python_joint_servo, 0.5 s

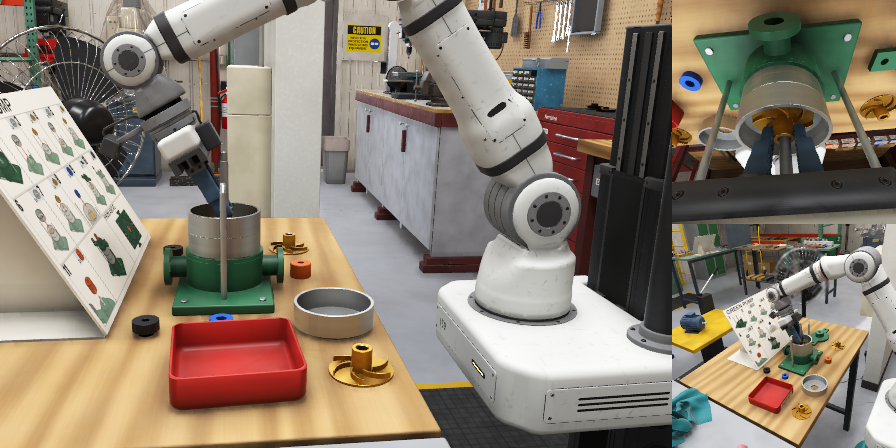R joints -1 27 90 0 92 1, 535 6 119, -50 0 -87, 0 -100 0, 22. Torso joints 370. Camera 516 869 319, -16 -96 -25, -99 15 3
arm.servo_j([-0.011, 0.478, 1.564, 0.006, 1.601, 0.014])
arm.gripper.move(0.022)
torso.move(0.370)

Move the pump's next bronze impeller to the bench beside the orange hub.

arm.servo_j([-0.012, 0.446, 1.506, 0.006, 1.691, 0.015])
arm.gripper.move(0.000)
